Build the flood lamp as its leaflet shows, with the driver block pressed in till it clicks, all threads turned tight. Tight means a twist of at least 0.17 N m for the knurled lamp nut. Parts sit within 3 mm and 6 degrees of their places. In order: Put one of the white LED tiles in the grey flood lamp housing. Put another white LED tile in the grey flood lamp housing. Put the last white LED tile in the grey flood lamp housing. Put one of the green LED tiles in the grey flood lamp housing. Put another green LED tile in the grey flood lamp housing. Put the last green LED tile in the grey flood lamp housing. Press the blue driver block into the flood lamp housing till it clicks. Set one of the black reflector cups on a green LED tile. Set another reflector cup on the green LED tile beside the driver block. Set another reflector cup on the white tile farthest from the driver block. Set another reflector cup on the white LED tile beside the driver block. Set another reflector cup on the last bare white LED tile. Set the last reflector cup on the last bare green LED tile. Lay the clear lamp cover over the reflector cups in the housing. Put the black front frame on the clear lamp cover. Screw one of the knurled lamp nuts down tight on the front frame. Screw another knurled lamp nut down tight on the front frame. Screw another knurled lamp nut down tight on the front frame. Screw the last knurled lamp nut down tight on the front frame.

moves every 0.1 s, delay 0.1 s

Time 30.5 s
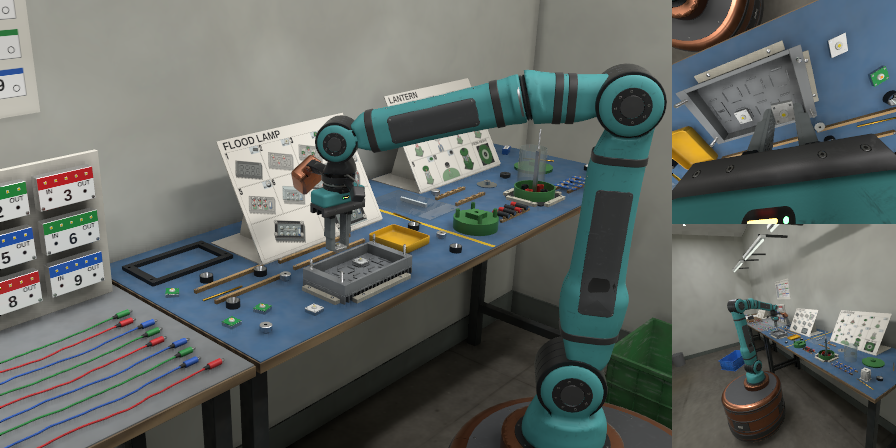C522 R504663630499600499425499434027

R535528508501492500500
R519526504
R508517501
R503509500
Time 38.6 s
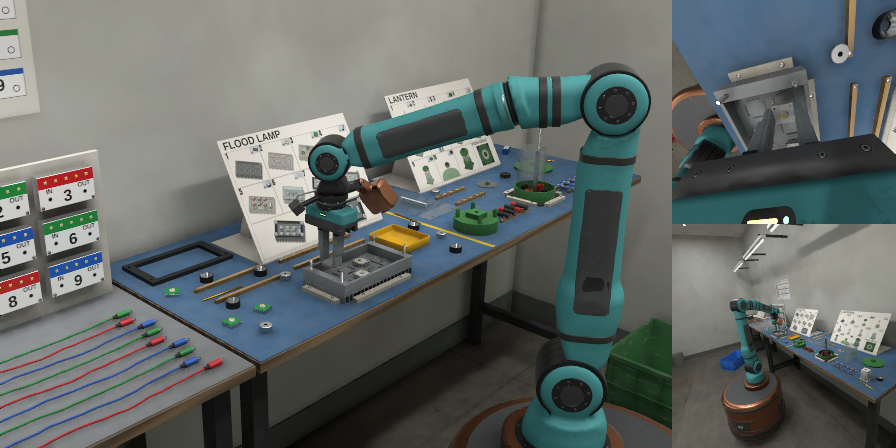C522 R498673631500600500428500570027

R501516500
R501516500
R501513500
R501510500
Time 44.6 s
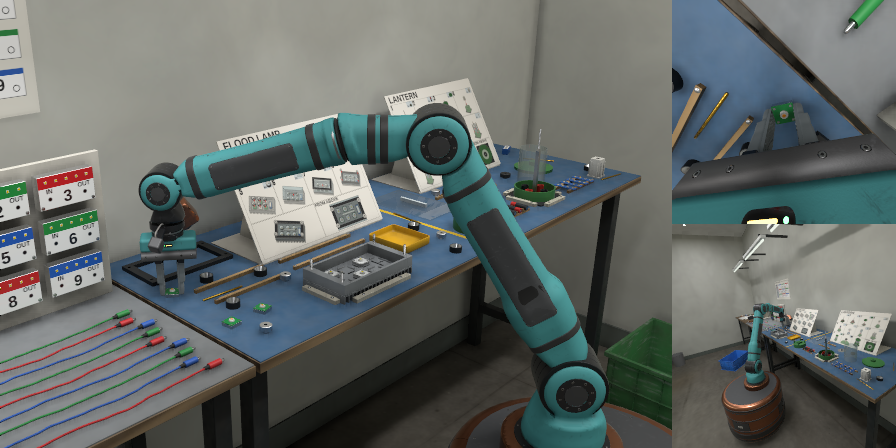C522 R415685619500600500401500484027

R508448501
R522443504500496500500
R538446508500494500500
R555459511499491500500
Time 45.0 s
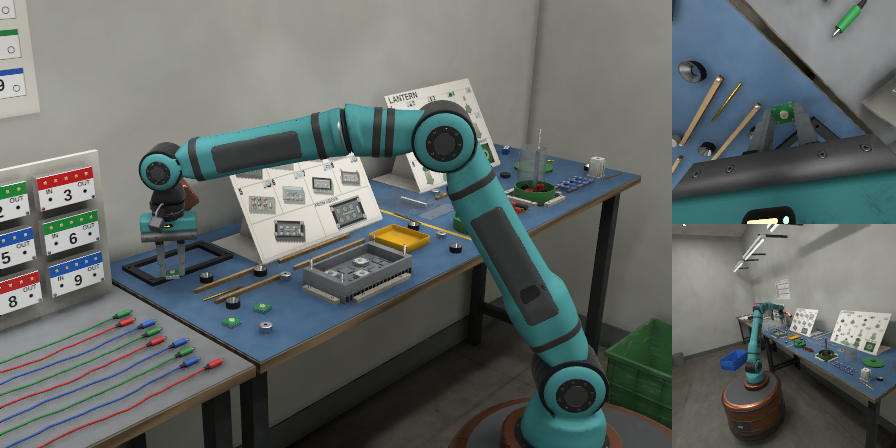C522 R417672620500600500402500482027

R567472514499489500500
R572484515500488500500
R575492515500487500500
R576496515500487500500
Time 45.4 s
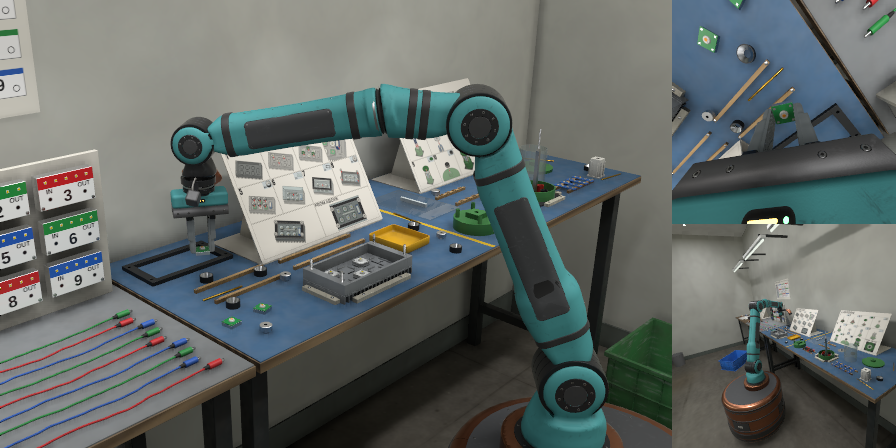C522 R434662623500600499404500472027

R576498515500487500500
R577498515500488500500
R577498515501488500500
R577498515501488500500
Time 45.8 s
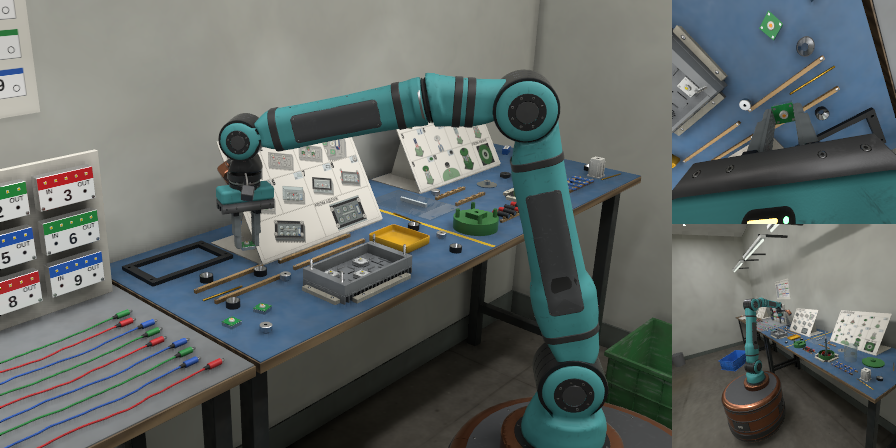C522 R457662628500600499409499459027

R577498515501487500500
R576498515500487499500
R576498515500487499500
R576499515500488499500
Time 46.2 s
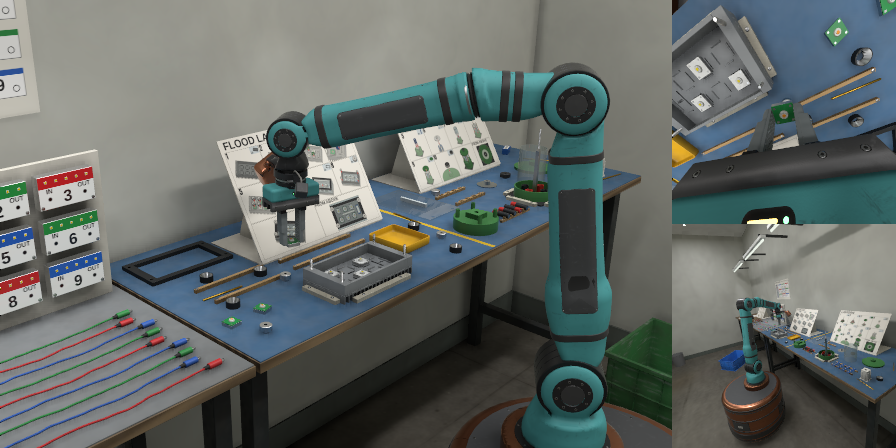C522 R480661632500600500415499447027

R576500515500488500500
R576503515500488500500
R575507515500488500500
R567516513500488500500
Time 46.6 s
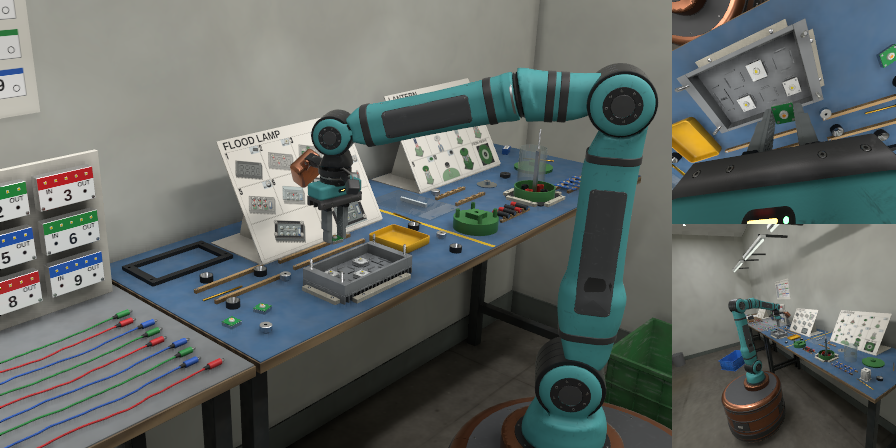C522 R503662637500600499423499437027

R557525511501490500500
R538529507
R522528504
R509519501
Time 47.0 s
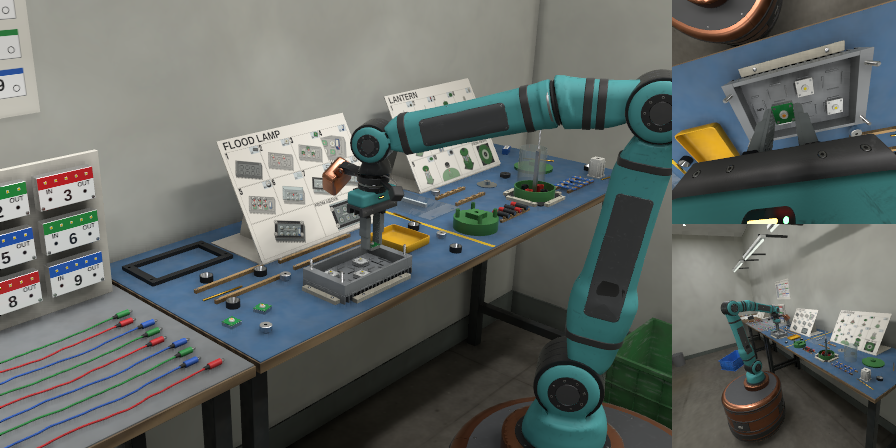C522 R522668641500600499430499428027

hold
hold
hold
R501499500
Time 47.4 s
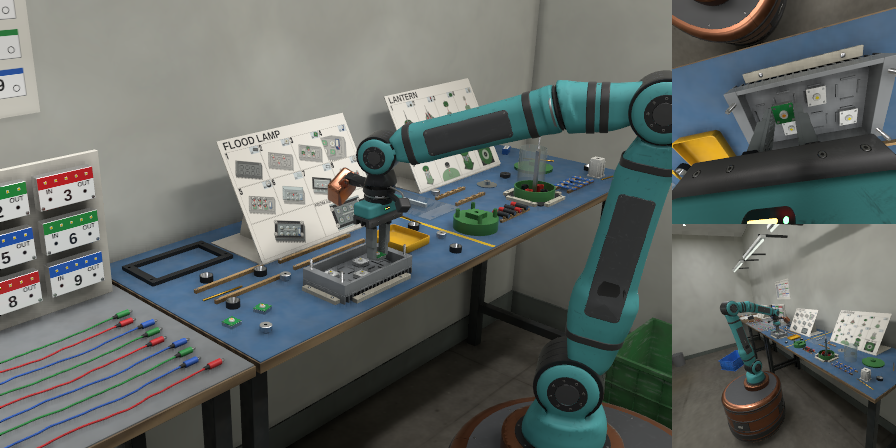C522 R524673641500600500431500428027

hold
R501500500
R501506498
R501512497
R500516497
R501517498
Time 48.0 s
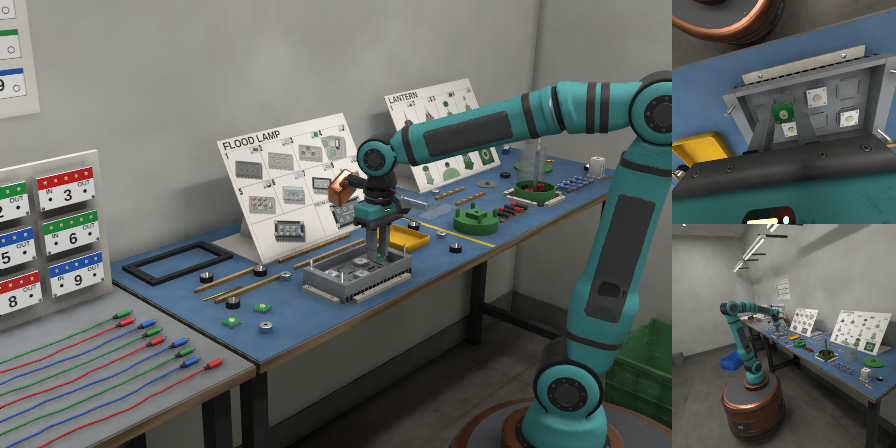C522 R524674641500600500431500428027

R501514499
R501510499
R501506499
hold
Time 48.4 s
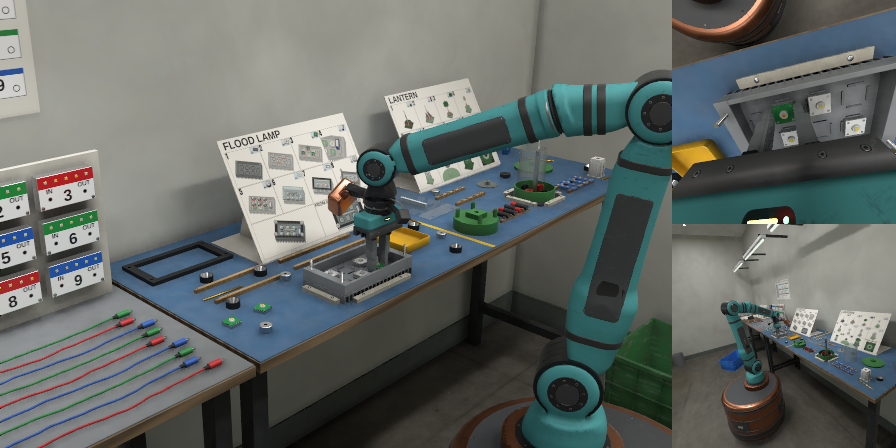C522 R524679640500600500431500428027

hold
hold
R501499500
hold
R501499500500500499510
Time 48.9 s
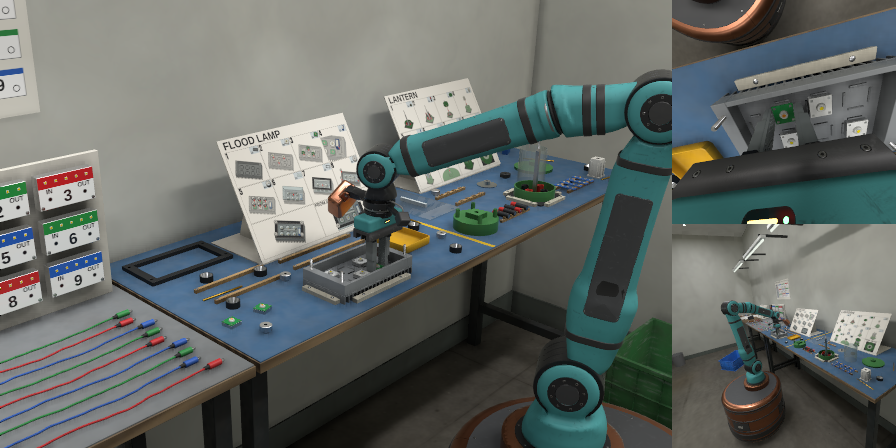C522 R524680640500600500431500428027

R501499500500500500509
hold
hold
hold
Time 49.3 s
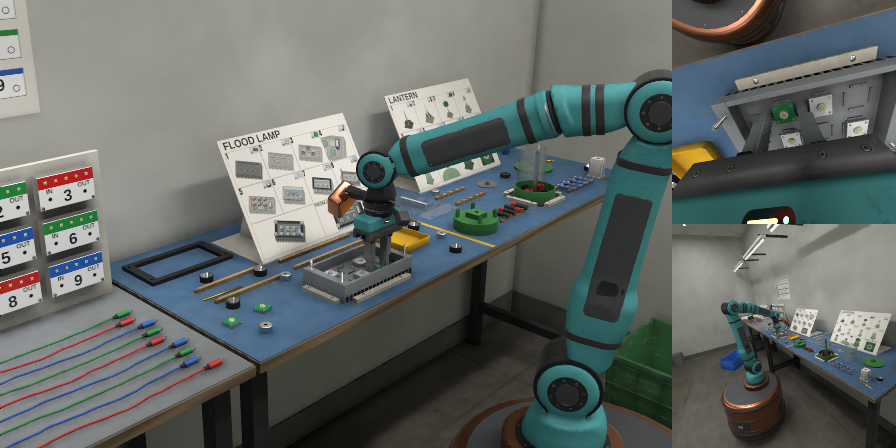C522 R524680640500600500431500428036

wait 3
R500500499
hold
hold
R500490499
R499480499
R495464495500499500500
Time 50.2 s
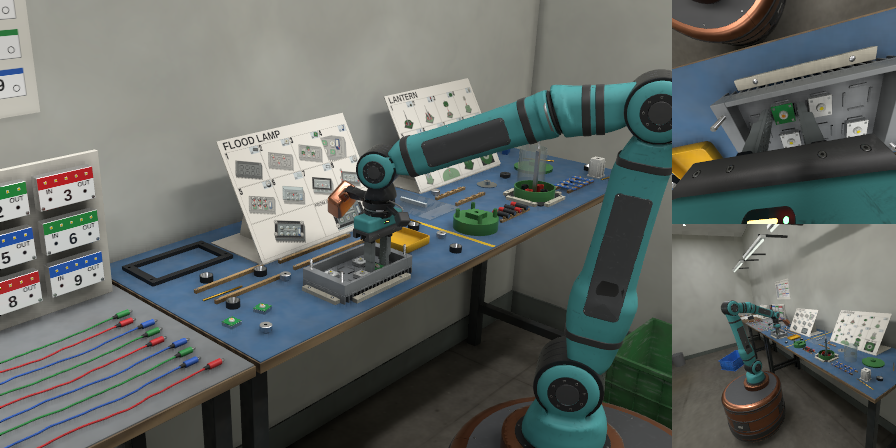C522 R524680640500600500431500428036

R487454490
R473455479
R459464469500498500500
R448477460
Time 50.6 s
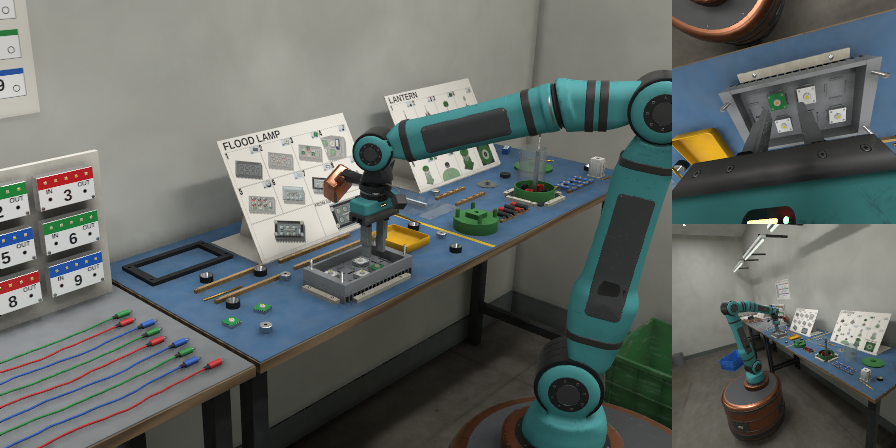C522 R520669638500600500431500427036

R442487456499497500500
R440493454
R439497453499497500500
R439499453
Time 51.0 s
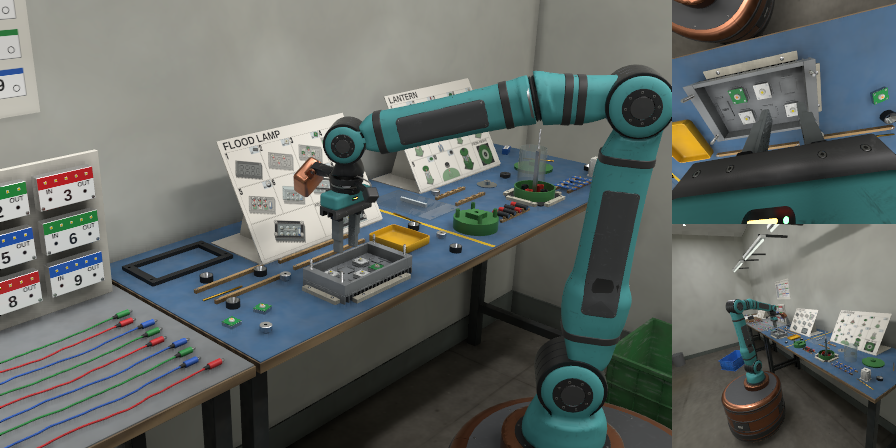C522 R504663626500600500433500426036

R439500453500498500500
R439500453500498500500
R439500453500497501500
R439500453
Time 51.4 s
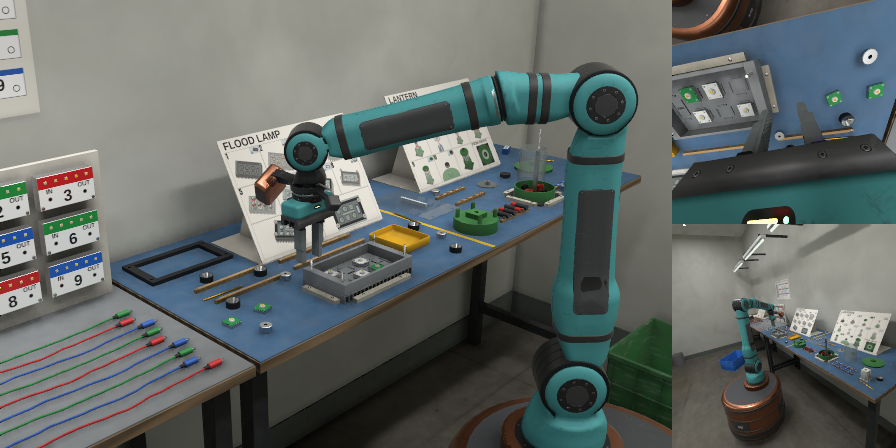C522 R485663612501600500435501424036

R439501453499498501500
R440505454499498500500
R441511455499498500500
R448522461499498500500
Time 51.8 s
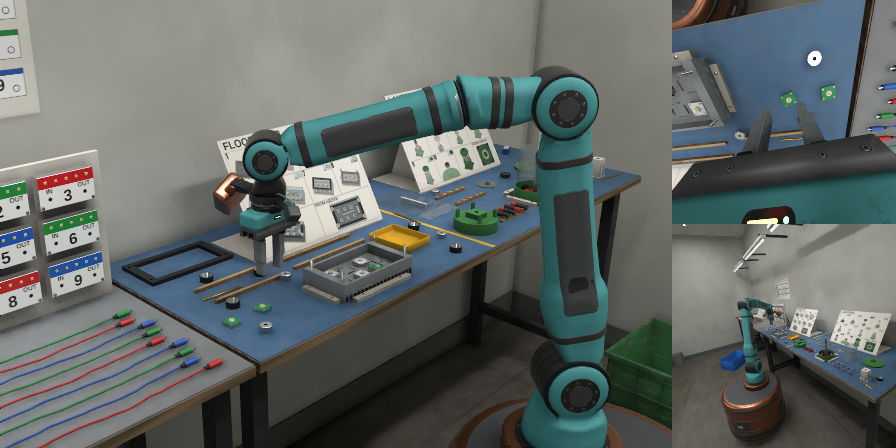C522 R466663598501600501437501423036

R458531467499498501500
R473534479
R486530488
R496519496
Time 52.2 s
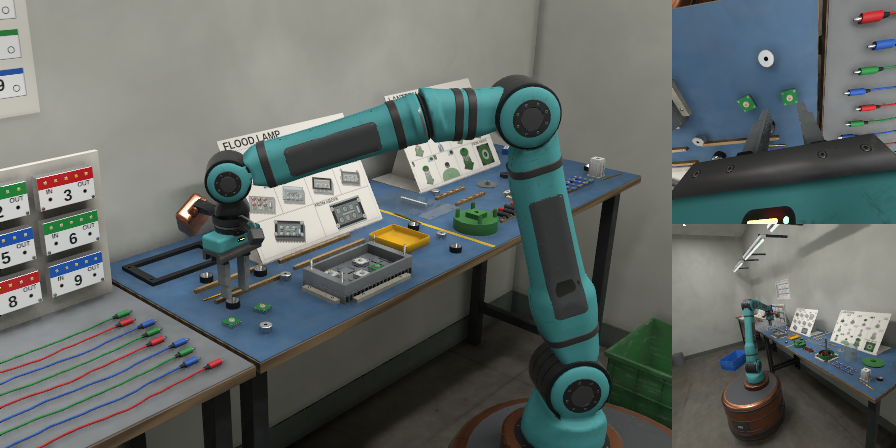C522 R452670588501600500438501421036

R500510499
hold
R501500500500500500500
hold
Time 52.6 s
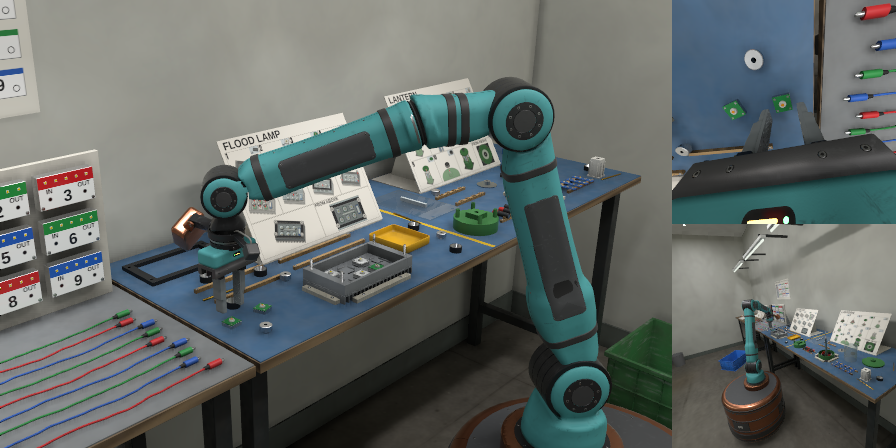C522 R450676586500600500439500421036

hold
R501504501500500500504
R501510502
R501517502
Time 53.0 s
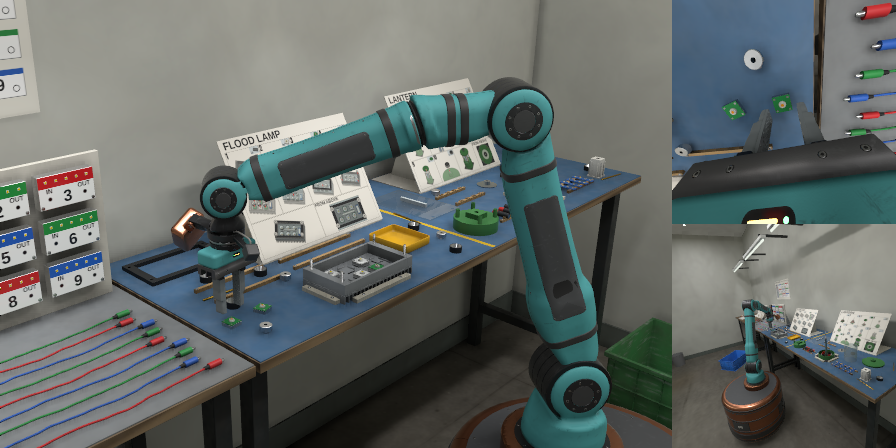C522 R450677586501600500439500421040

R501521502500500501500
R502519501
R502515501
hold
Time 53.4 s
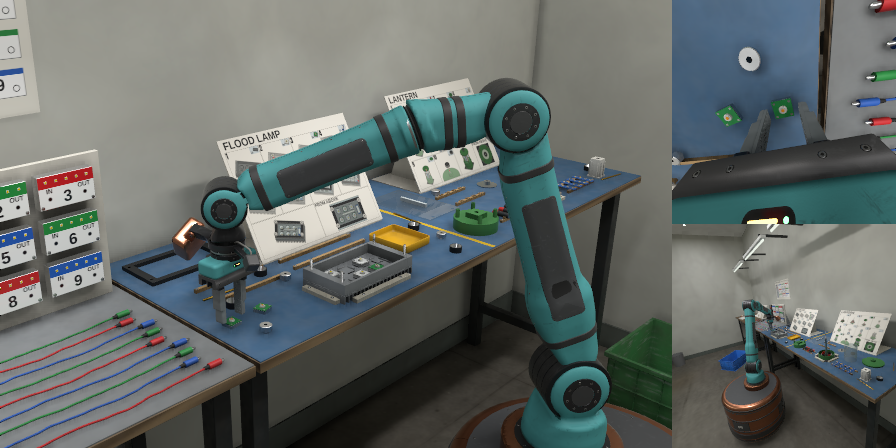C522 R450682586501600500439500421040

hold
hold
hold
R501499500500500500460
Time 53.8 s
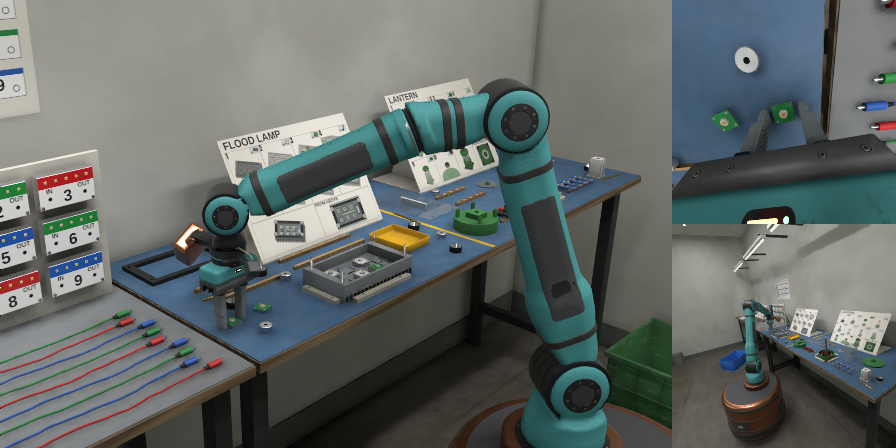C522 R450685586500600500439500421040

hold
hold
hold
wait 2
R501490500
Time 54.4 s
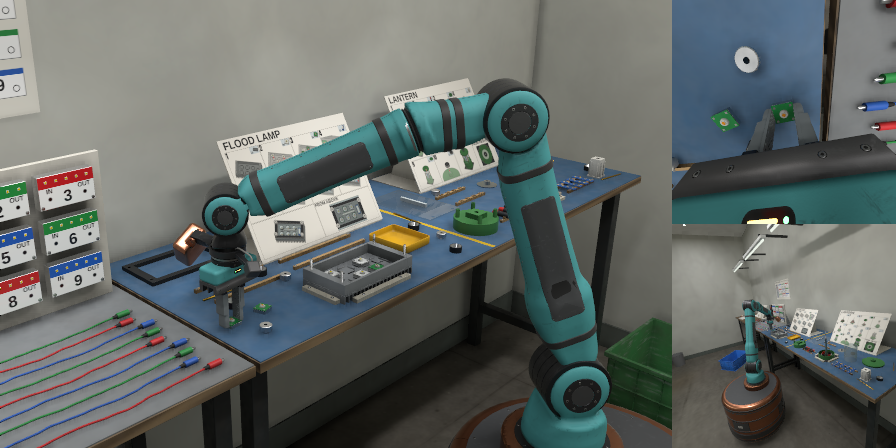C522 R450685586500600500438500421027

R502479500
R503461502
R507447505
R517442516
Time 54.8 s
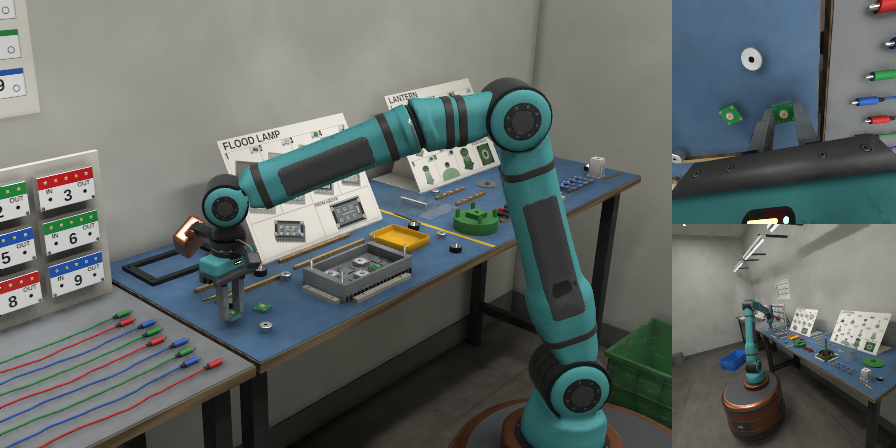C522 R450679586500600500439500421027

R530447528501501500500
R543460540501502500500
R551473547501503500500
R555485551500503500500
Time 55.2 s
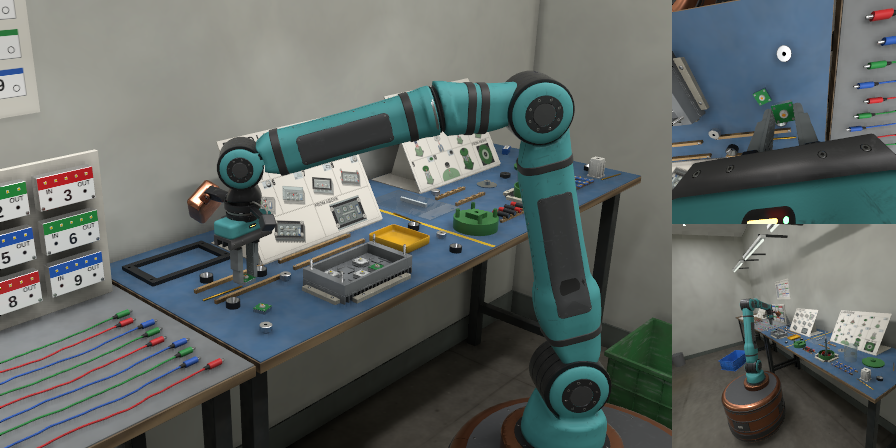C522 R459664595500600500438500422027

R557492553500503499500
R557496554500503499500
R558498554501503499500
R558499554501503500500
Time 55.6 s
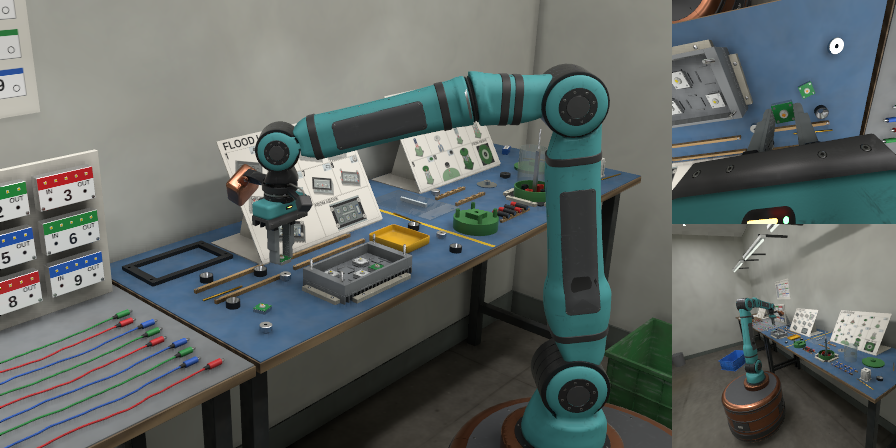C522 R476661611500600499435500424027

R558499554501503500500
R558502554501503500500
R556506553
R551516549501502500500
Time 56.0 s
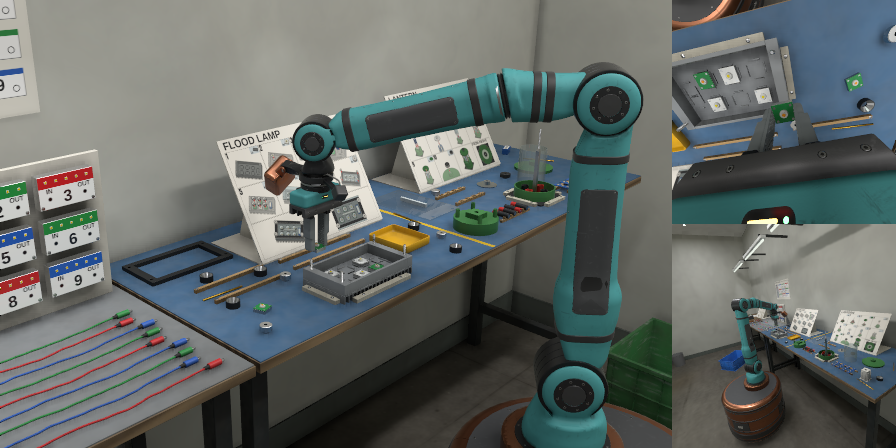C522 R493662627500600500433500426027

R544525542501502500500
R531530529
R518528516
R508520506
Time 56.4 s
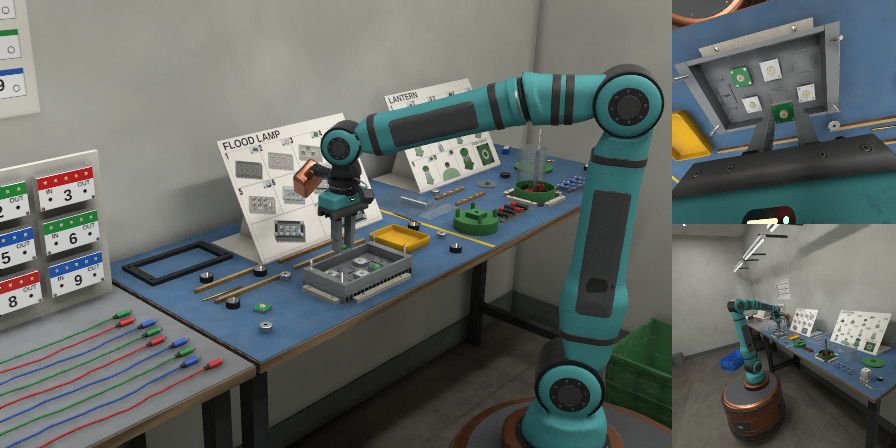C522 R506669640500600500431500428027

hold
hold
hold
hold
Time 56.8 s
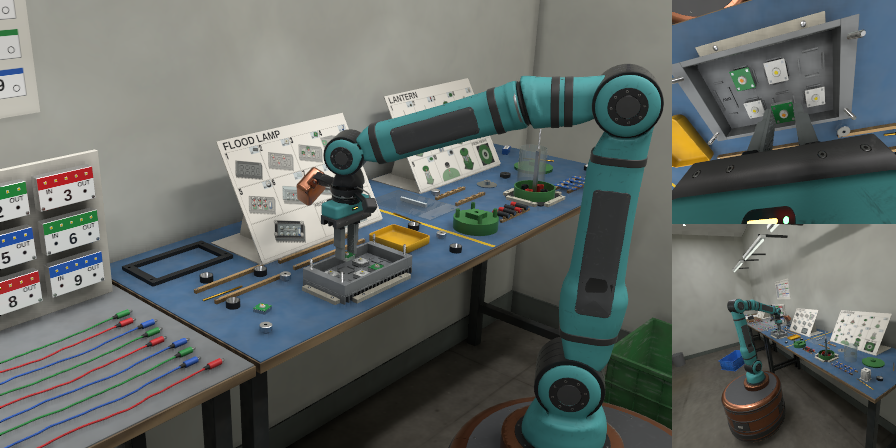C522 R507673640500600501431500428027

R500506499
R501513499499501500500
R501517499
R501517500
R501513500
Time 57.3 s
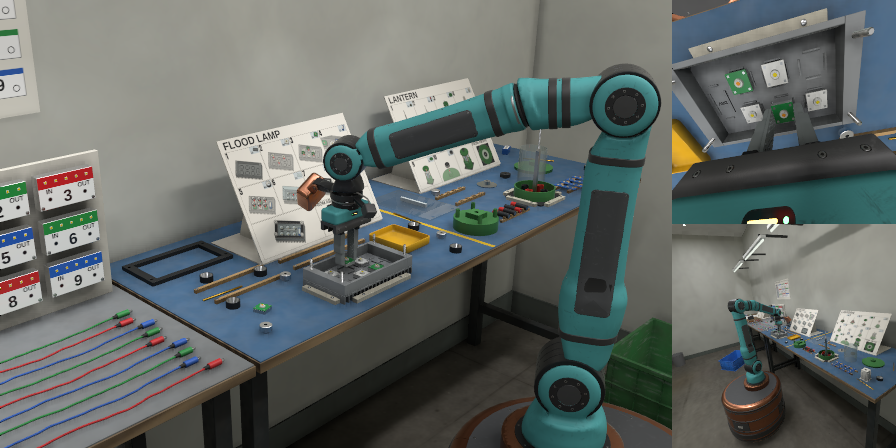C522 R507677640500600500431500428027

R501510500
hold
hold
R501500499
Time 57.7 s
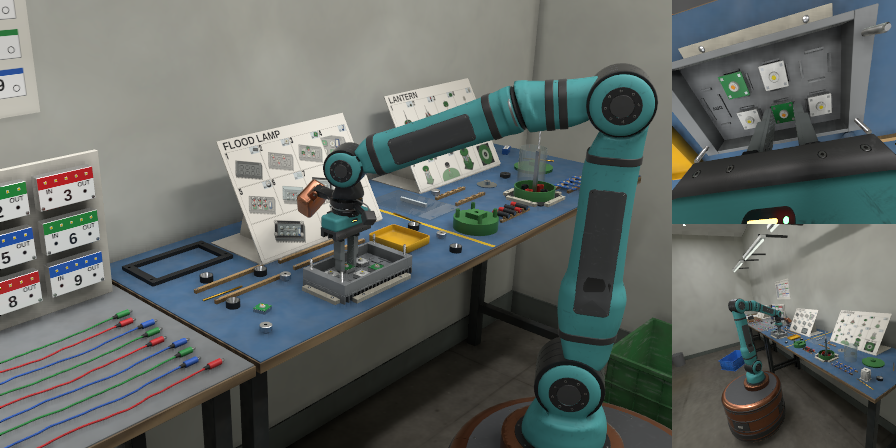C522 R507680640500600500430500428027

hold
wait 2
R501499500500500500510
R501499500500500500509
hold
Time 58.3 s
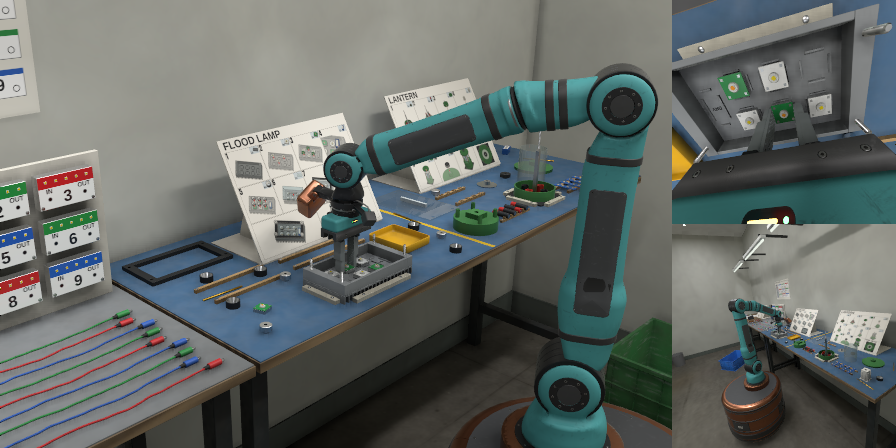C522 R507680640500600500430500428027

hold
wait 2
R501490500
R500479499
R495464494500498500500
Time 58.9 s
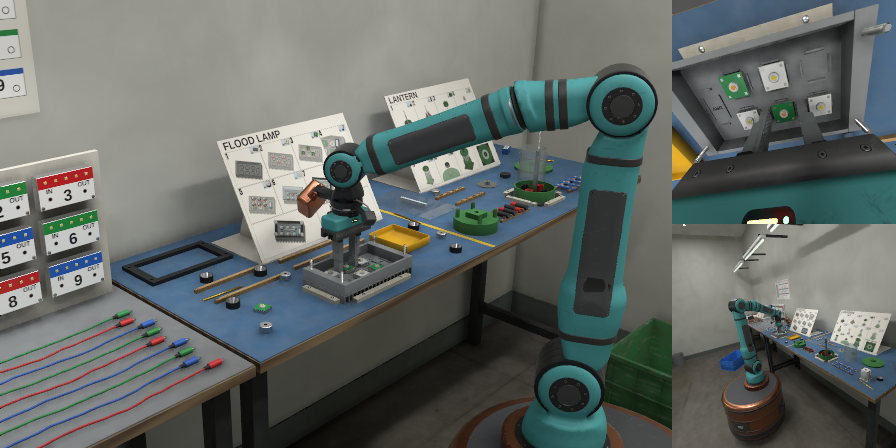C522 R507679640500600500430500428036

R487454487500497500500
R474456475500494500500
R461464464500492500500
R451477455500490500500
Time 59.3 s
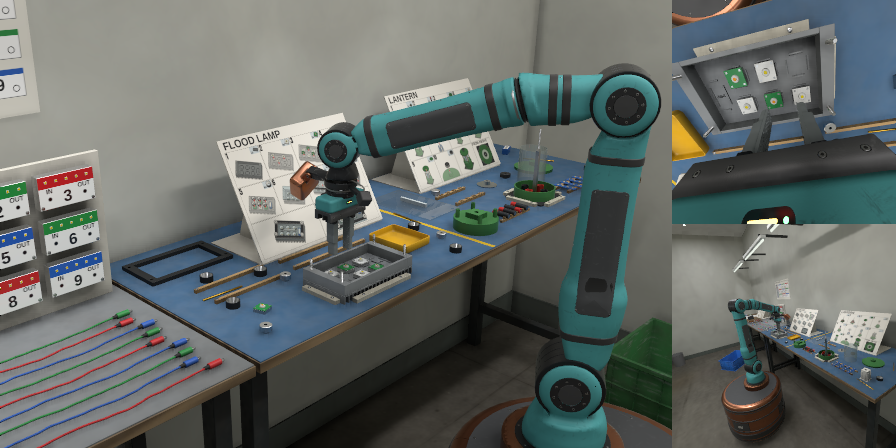C522 R502667636500600500433500426036

R446487450500489500500
R444494447500488500500
R444499447499488500500
R444504447499488501500
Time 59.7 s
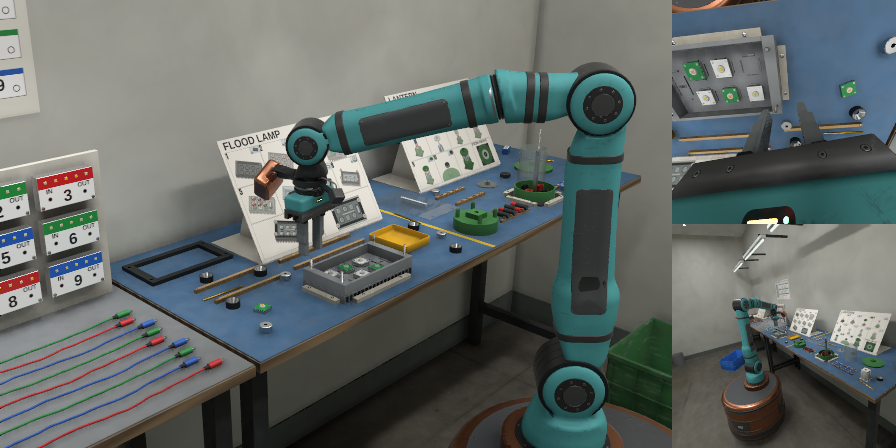C522 R486662621500600501442501418036

R445510448499488501500
R451521454499489501500
R460531462499491500500
R474535475
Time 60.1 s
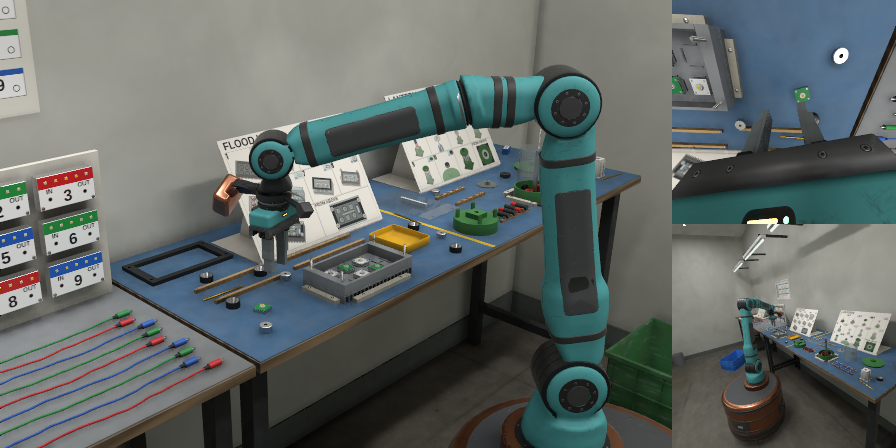C522 R469666606500600501453501412036

R487531486
R496520495
R500510499
R501504500500500501500
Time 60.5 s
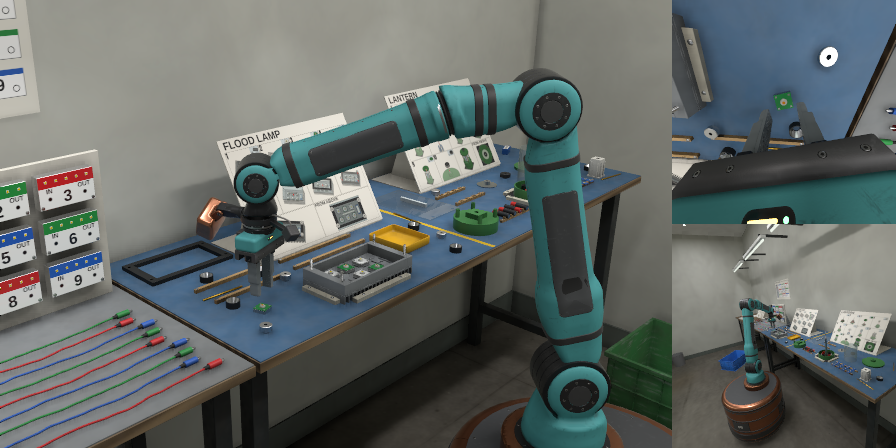C522 R464675601501600500456500410036

hold
hold
hold
R501504500500500500504
